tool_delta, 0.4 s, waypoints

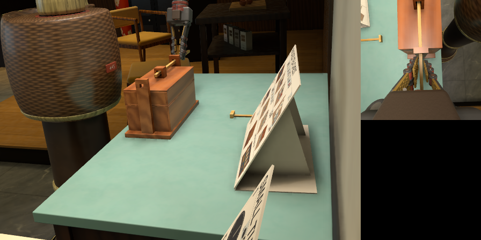R -37 342 1618, -11 93 -35, -95 0 30, 16. Base. Camera 1313, -3 35 93, 100 9 0

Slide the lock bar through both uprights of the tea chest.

R401502462500500500504 B500500500
